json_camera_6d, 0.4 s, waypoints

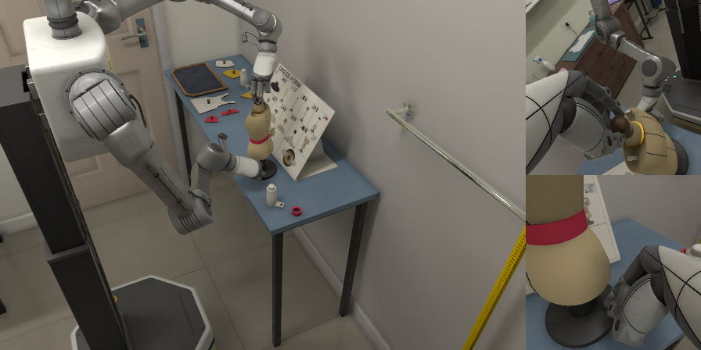R -24 -14 1702, 20 23 95, 95 18 -24, 0, tips 22 48 87, 19 51 134, 7 47 80, -11 43 72. L -10 -269 1562, 1 77 64, 18 -63 75, 16, tips 16 -35 133, 29 -70 135, 7 -64 134, -11 -47 60. Base. Camera 1916, -1 -77 -64
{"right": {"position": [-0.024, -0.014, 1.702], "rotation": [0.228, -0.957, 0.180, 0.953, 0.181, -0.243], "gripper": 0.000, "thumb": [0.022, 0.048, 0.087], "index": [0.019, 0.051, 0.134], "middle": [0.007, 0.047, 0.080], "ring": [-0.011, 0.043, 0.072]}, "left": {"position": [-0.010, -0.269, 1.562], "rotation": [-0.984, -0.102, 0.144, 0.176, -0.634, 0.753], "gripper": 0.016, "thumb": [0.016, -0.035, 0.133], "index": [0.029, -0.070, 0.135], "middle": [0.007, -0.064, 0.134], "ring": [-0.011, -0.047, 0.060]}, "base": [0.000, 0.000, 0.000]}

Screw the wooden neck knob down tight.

{"right": {"position": [-0.024, -0.013, 1.703], "rotation": [0.228, -0.957, 0.180, 0.953, 0.182, -0.243], "gripper": 0.000, "thumb": [0.023, 0.048, 0.086], "index": [0.019, 0.052, 0.134], "middle": [0.007, 0.047, 0.080], "ring": [-0.011, 0.043, 0.072]}, "left": {"position": [-0.010, -0.267, 1.562], "rotation": [-0.974, -0.136, 0.183, 0.227, -0.625, 0.747], "gripper": 0.001, "thumb": [0.014, -0.067, 0.119], "index": [0.022, -0.047, 0.126], "middle": [0.007, -0.056, 0.131], "ring": [-0.011, -0.046, 0.060]}, "base": [0.000, 0.000, 0.000]}
